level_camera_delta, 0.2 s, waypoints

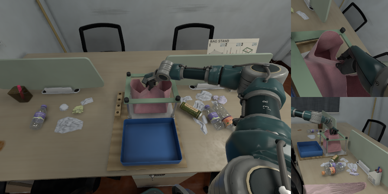R 22 539 535, 0 100 0, -54 0 84, 0, tips 17 43 122, 22 54 127, 4 47 125, -13 47 122, -27 49 110. Base. Head -24 49. Camera 1470, 0 76 65, 100 0 0

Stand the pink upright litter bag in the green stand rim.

R501512500500500500500t504531482i496471486m501490495r500500500l500500500 B500500500
